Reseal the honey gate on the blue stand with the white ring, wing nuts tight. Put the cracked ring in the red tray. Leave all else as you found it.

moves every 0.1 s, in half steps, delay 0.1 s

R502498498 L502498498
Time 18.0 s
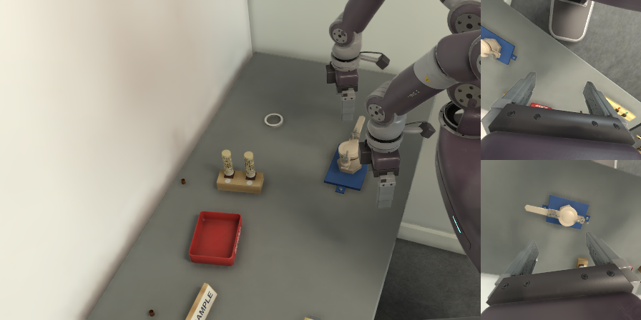C546 R542753537501600500502500400094e575638515 L551742457501600499502499400094e584633424

B501497495
B502490483
B504480467
B505470453
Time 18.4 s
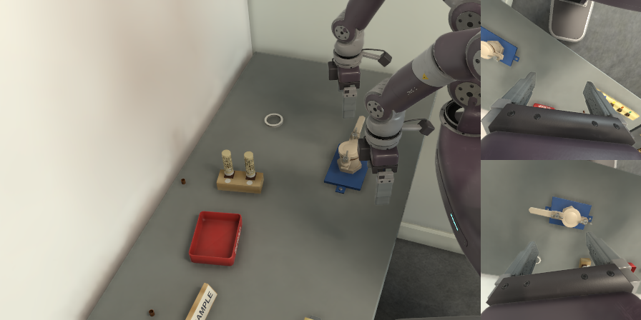C546 R545753541501600500499500400094e576638518 L551742461501600500498500400094e583633427

B506463442
B507459435
B507458432
B507459434
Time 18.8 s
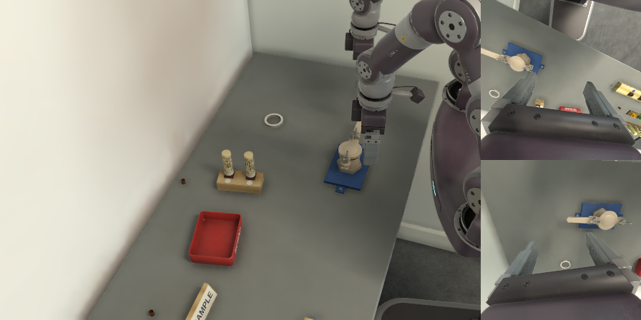C546 R560753571501600499481499402094e586638540 L552742492501600499480499402094e578633449

B506463440
B505470451
B504478465
B502488481
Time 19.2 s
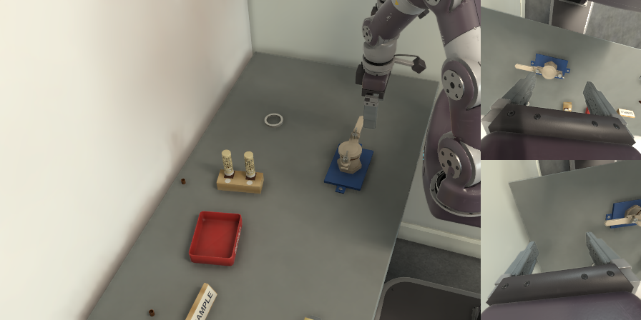C546 R579753595500600499465499406094e600638561 L558742518500600499464499407094e576633472

hold
hold
hold
hold
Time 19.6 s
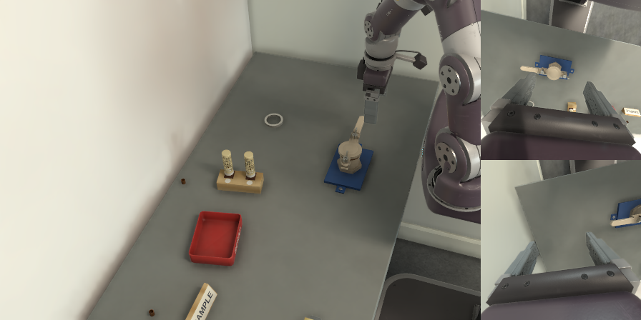C546 R582753596501600499463500407094e603638564 L559742520500600499462499407094e576633477

hold
hold
hold
hold
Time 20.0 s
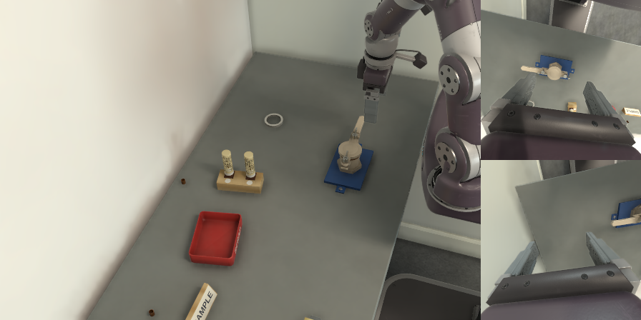C546 R582753597501600499463499407094e603638565 L559742521500600499462499407094e576633477

hold
hold
L494514500500520500460
L486532503500544500460
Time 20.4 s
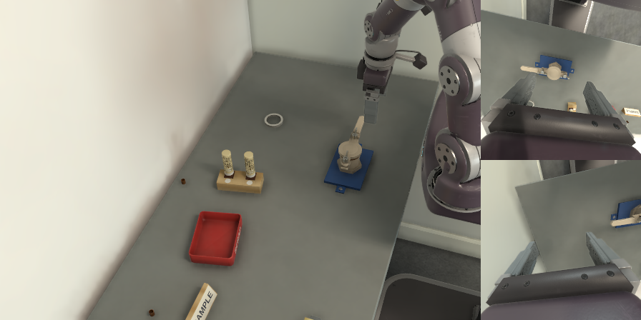C546 R582753597501600499463499407094e603638565 L559742521500600499461499408091e576633477

L478550505500566500472
L472562506502582502500
L470568506502592502500
L470568506502594500500
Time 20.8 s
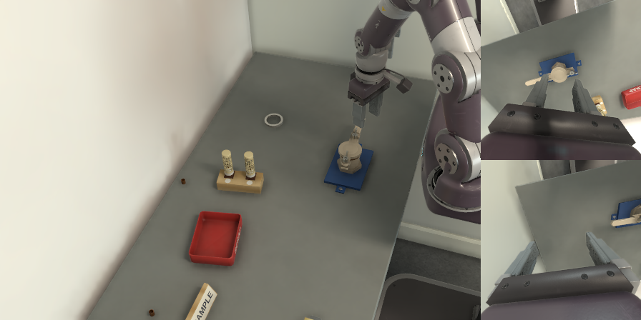C546 R582753597501600499463499407094e603638565 L554754522500600499419500441048e571639484

L468564506502590500500
L468560506502584502500
L474546506502568502500
L480530501500548502500
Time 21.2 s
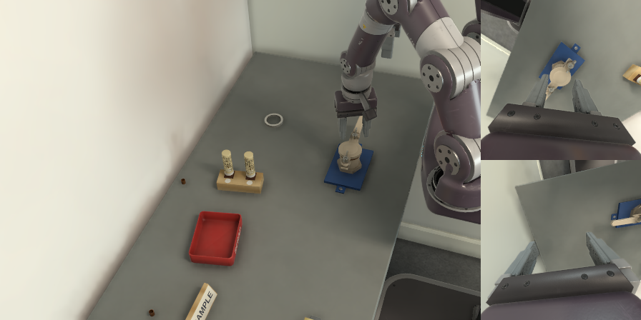C546 R582753597501600499463499407094e603638565 L547768524501600500400501502048e563649493

L490514499500526502500
L498504498
hold
hold
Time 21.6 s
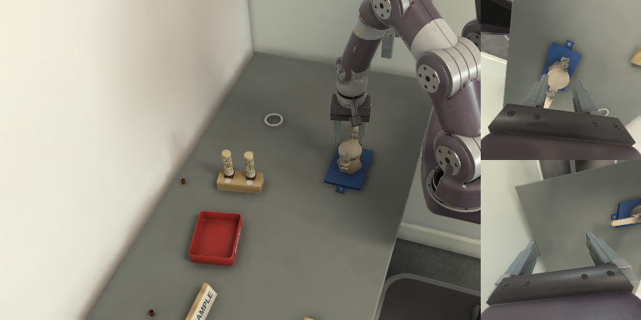C546 R582753597501600499463499407094e603638565 L545771525500600500402500519048e561652496

hold
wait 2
L502496496
hold
hold
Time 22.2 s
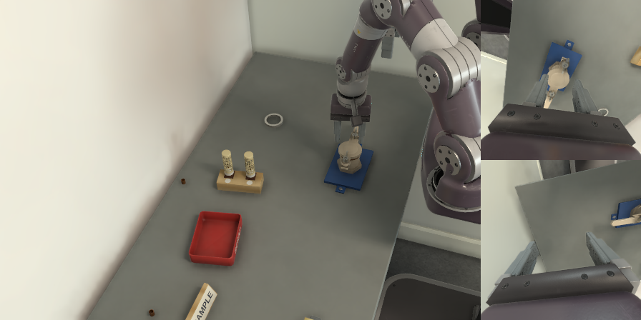C546 R582753597501600499463499407094e603638565 L545771524500600500402500518048e561652496

hold
L493524478
L486548463
L488560471
L495556486502500500488
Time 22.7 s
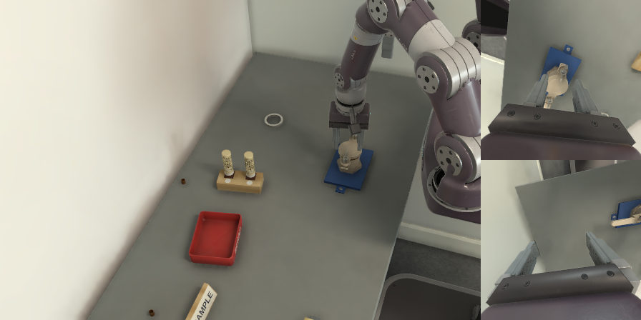C546 R582753597501600499463499407094e603638565 L544776521500600500402500518048e558655496

L500534494
L502510498500500502464
L502500498
hold
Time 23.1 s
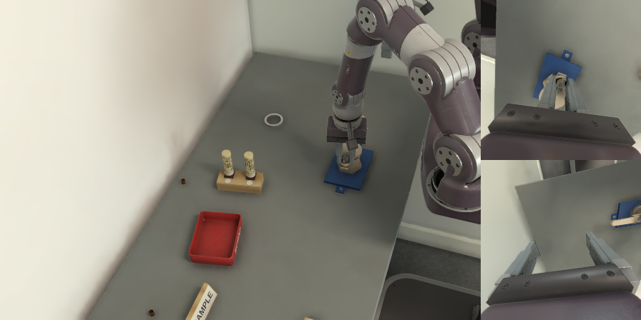C546 R582753597501600499463499407094e603638565 L543784519500600500402500518014e555661499

hold
L502498498502492500500
L502498498502456500500
L502498498500418500500
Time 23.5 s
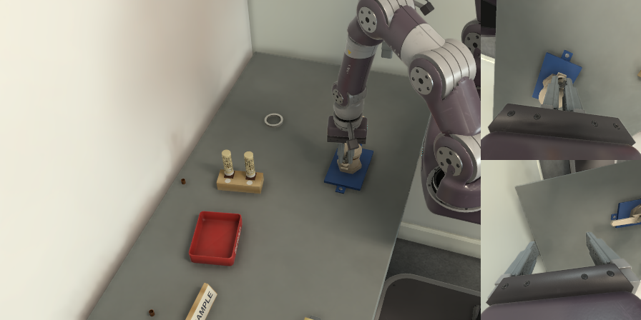C546 R582753597501600499463499407094e603638565 L543784519500600500401500511013e555661499

L502498498500402500500
L502498498500398500500
L502498498500396500500
L502498498502396498500
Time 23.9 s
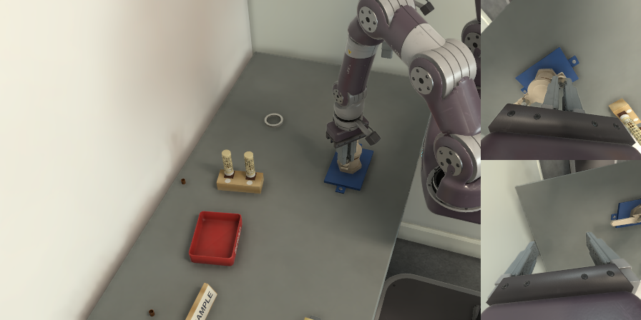C546 R582753597501600499463499407094e603638565 L543784519500600500413500450013e555661499

L502498498502396498500
L500498496502396500500
L500498496502396500500
L500498496502396500500
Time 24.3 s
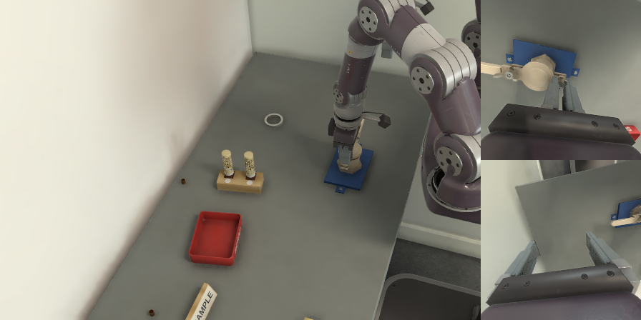C546 R582753597501600499463499407094e603638565 L543784519500600500474500404013e555661499

L500498496502398500500
L500498496502404500500
L500498496502434500500
L502498496502468500535
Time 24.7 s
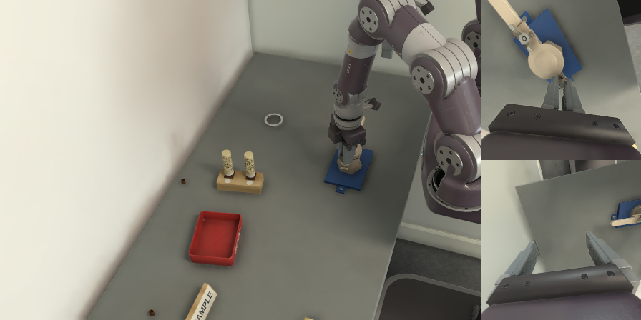C546 R582753597501600499463499407094e603638565 L543784519500600499547500412013e555661499

L502498496502488500500
hold
hold
L500496498500504500500
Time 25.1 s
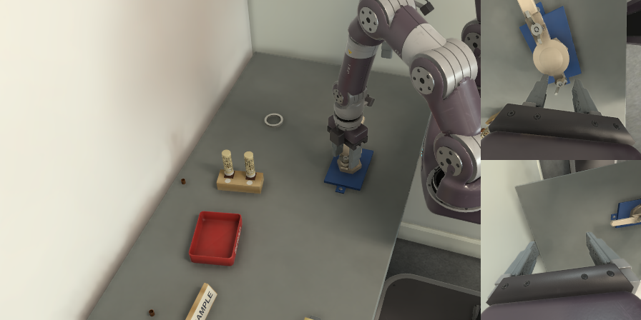C546 R582753597501600499463499407094e603638565 L543784519500600500560500420048e555661499

L500486498500522500500
L502474498500544500500
L502464500500562500500
L504462504500574500500
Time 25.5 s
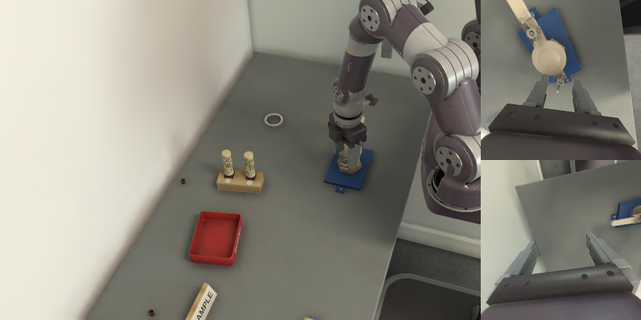C546 R582753597501600499463499407094e603638565 L543782519500600500546500411048e556659498

L511474519500586500500
L518490537500594500500
L519498547500596502500
L521498549500596502500
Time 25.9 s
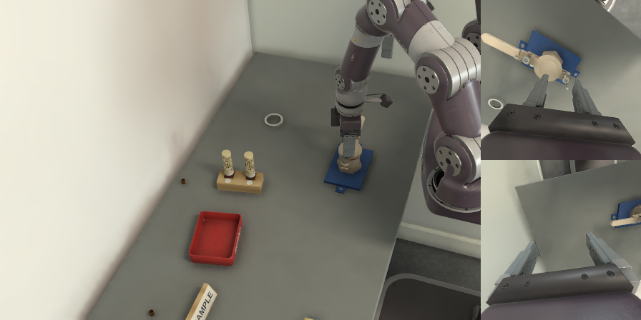C546 R582753597501600499463499407094e603638565 L545776524500600500484500401048e559656497

L523498549500598500500
L523500547500598500500
L521502543500596500500
L516506537500592500500
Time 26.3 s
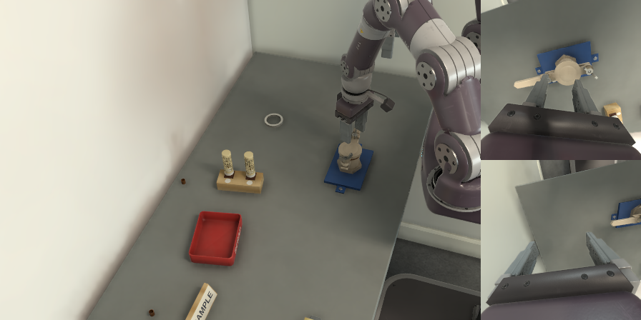C546 R582753597501600499463499407094e603638565 L549776535500600500422500438048e564659503

L510518523502582500500
L504530506502572500500
L502532498500560500500
L502524498500546500488
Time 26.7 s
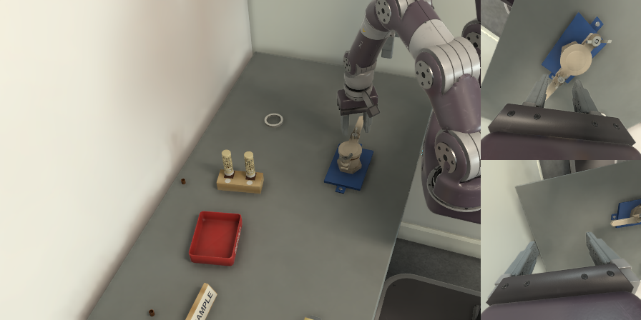C546 R582753597501600499463499407094e603638565 L552781541500600500400500496048e564663507

L502514498502526500500
L500504498502508502464
hold
hold
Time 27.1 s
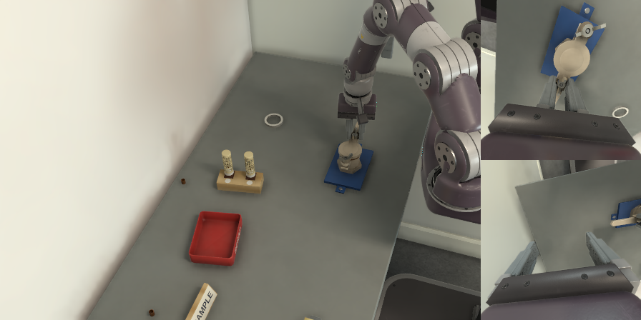C546 R582753597501600499463499407094e603638565 L551784541500600500402500519014e564666508

hold
L504498496500492500500
L504498496500456500500
L504498496500416498500
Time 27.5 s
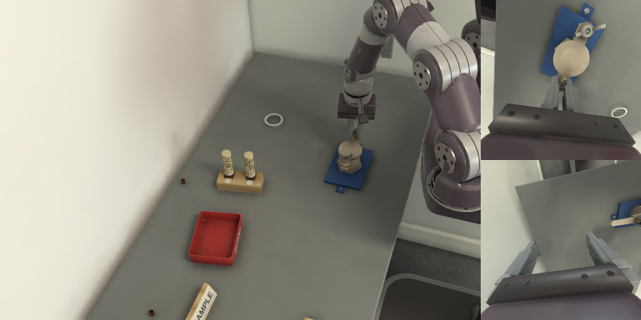C546 R582753597501600499463499407094e603638564 L551784541500600500401500516013e564666508

L504498496500398498500
L504498496500394498500
L504498496502392498500
L504498496502392498500
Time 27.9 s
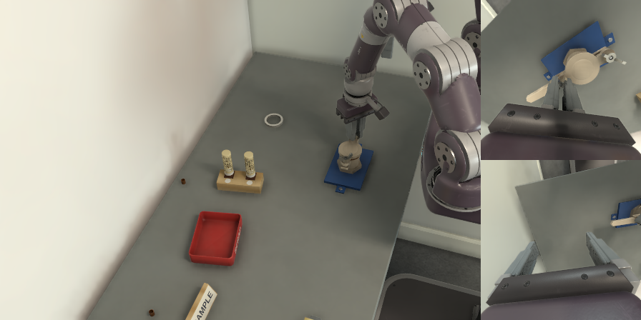C546 R582753597501600499463499407094e603638564 L551784541499600500414499449013e564666508

Re500502502 L504498496502392498500e496496506
L504498496502394498500
L504498498502394498500
L504498498502392498500
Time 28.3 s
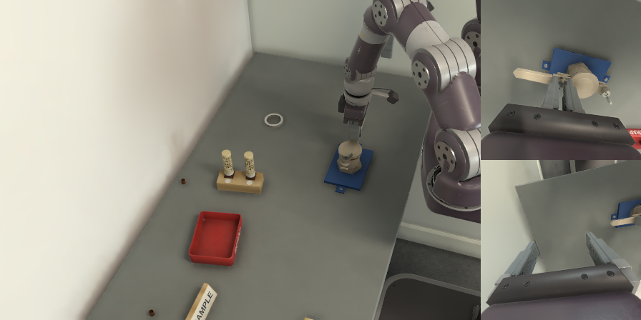C546 R582753597501600499463499407094e603638564 L551784541499600500476500403013e564666509

L504498498502392498500
L504498498502400498500
L504498498502438498500
L504498498502476498500
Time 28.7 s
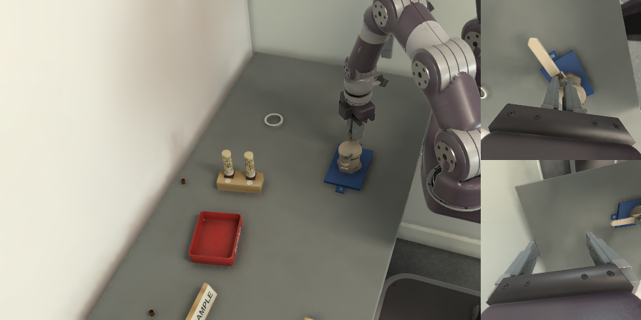C546 R582753597501600499463499407094e603638564 L551784541499600499551500414013e564666509

hold
hold
L504498498502500498535
hold
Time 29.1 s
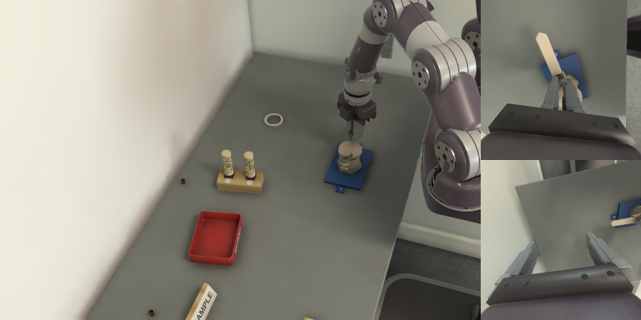C546 R582753597501600499463499407094e603638564 L551784541499600499559500420013e564666509

hold
hold
L500496498500504500500
L500492498500524500500
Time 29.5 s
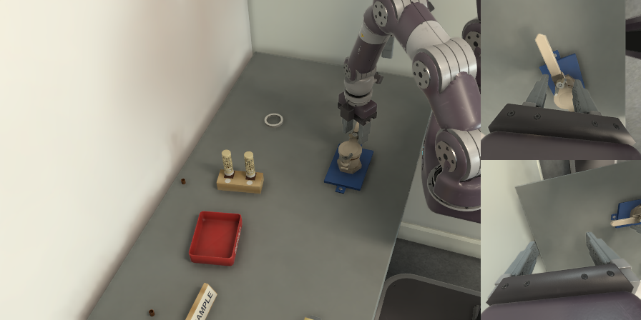C546 R582753597501600499463499407094e603638564 L552784541500600500559500419048e564666509

L502486498502548500500
L502482496500566502500
L500480496500578502500
L500480498500582500500
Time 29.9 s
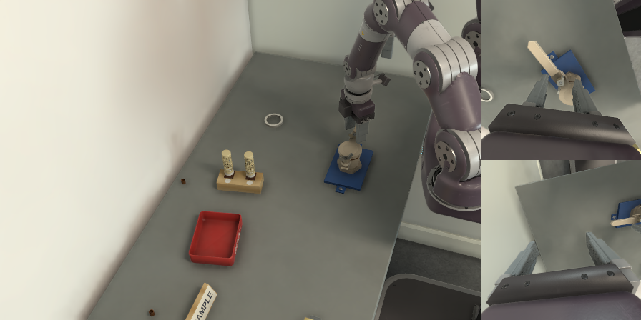C546 R582753597501600499463499407094e603638564 L552781540499600500523500403048e564663507

L502478498500582500500
L502480498500584500500
L502482500500586500500
L505486508500592502500
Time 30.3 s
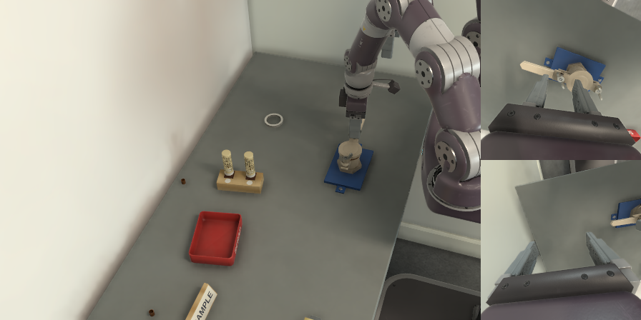C546 R582753597501600499463499407094e603638564 L552778541500600500469500405048e565661506

L509494515500600502500
L511498519498604500500
L511498519498604500500
L509498519500606500500
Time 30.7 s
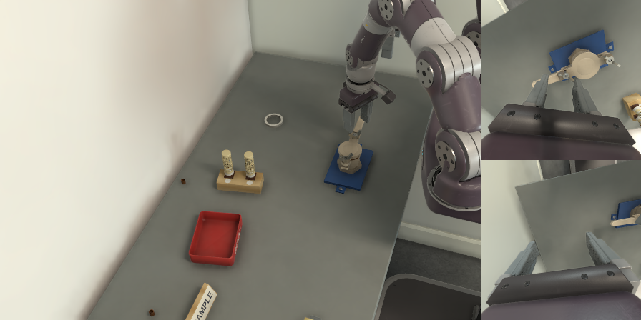C546 R582753597501600499463499407094e603638564 L553776545500600500409500459048e567661507

L509502519502602500500
L509518515500586502500
L507538514500566502500
L504552506502538500500
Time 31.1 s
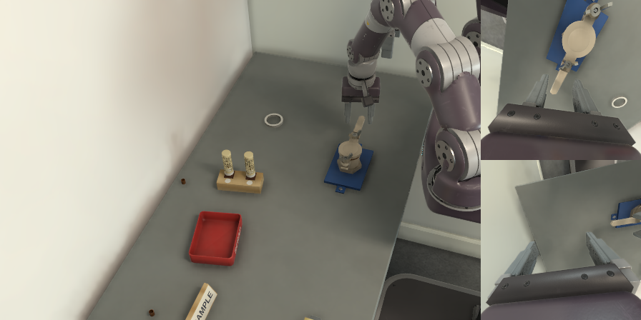C546 R582753597501600499463499407094e603638564 L555778548500600500402500522048e567664509

L502552500502512500488
L502532498
L502510496500500500479
hold
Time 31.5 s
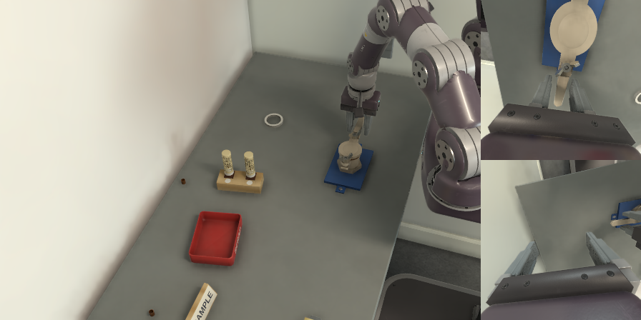C546 R582753597501600499463499407094e603638564 L555788550500600500408500538036e567672513

L500498498500498500500
L490498501500488500500
L476498506502476500500
L458498507500462500500
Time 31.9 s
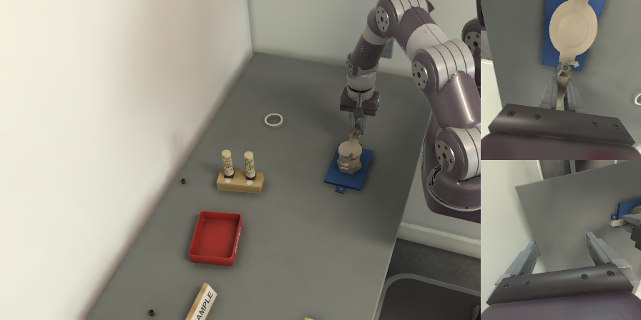C546 R582753597501600499463499407094e603638564 L554788550500600500406500535018e566672513

L446498508500452500500
L438496502500444500500
L431496494502440502500
L431498487502438502500
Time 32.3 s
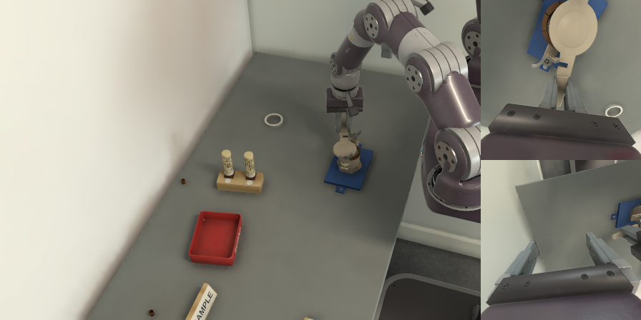C546 R582753597501600499463499407094e603638564 L543788552501600500400501501018e560675513

L432498478500436500500
L436498470500436500500
L439498462500438502500
L443500456500438502500
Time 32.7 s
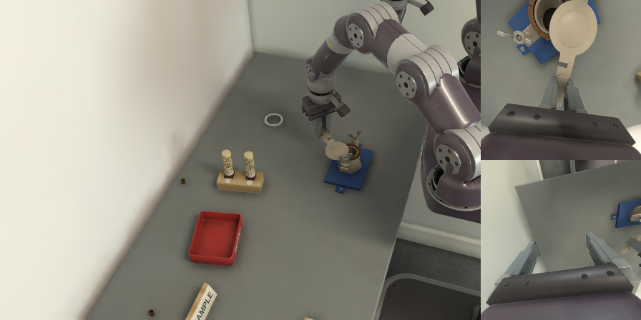C546 R582753597501600499463499407094e603638564 L528788549501600500411501455018e551677509

L449500449500438500500
L456502445500440500500
L464504444500444502500
L475504452500454502500
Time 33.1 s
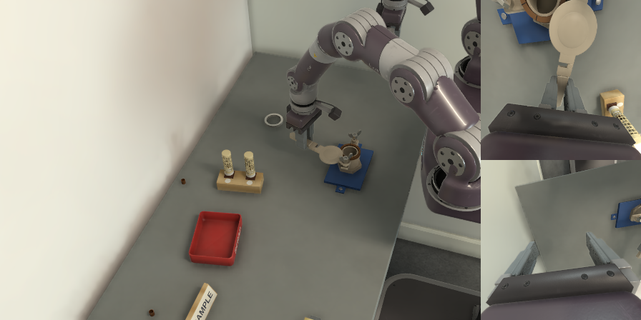C546 R582753597501600499463499407094e604638564 L516788539501600500441501420018e543677503

L484504463500468500500
L493502478498482500500
hold
hold
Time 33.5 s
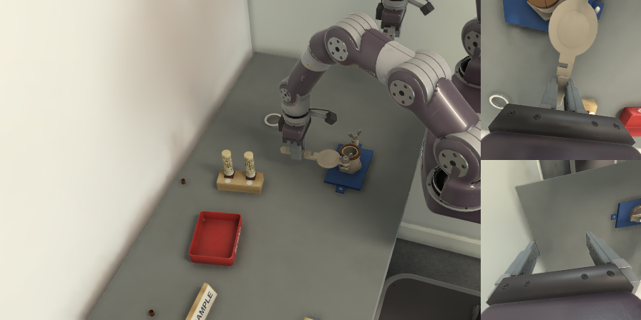C546 R582753597501600499463499407094e604638564 L512789531500600500464500407018e540676500

hold
L502498498502500500522
hold
hold
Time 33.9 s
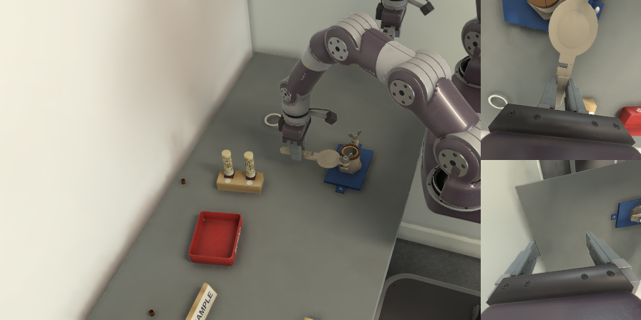C546 R582753597501600499463499407094e603638564 L512789531500600500464500407036e540676500

hold
L500482498500500502536
L500450498
L518432497500484500500
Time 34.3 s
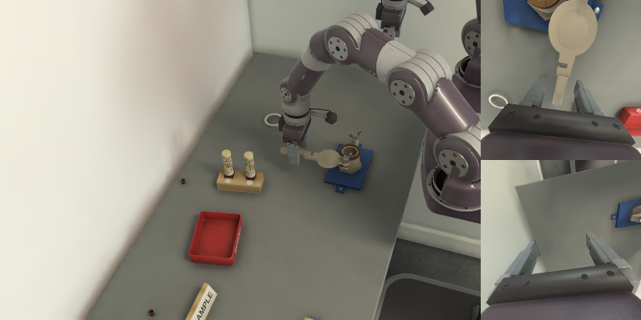C546 R582753597501600499463499407094e603638564 L512788531500600500464500407070e540675500

L546432495500454498500
L572452495500424498500
L592480494500404498500
L602498493500394498500
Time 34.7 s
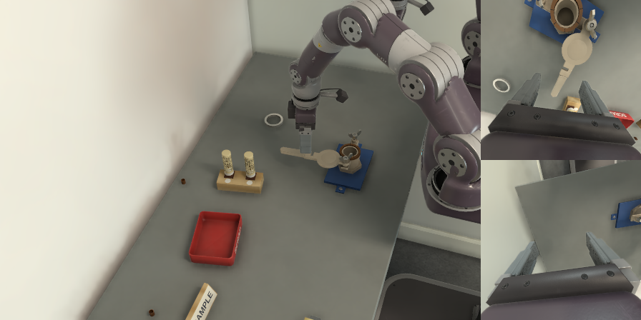C546 R582753597501600499463499407094e603638565 L521775531500600500495500400076e548662497

L602504495500392498500
L590504494500404498500
L572504493500424498500
L546502495500452498500
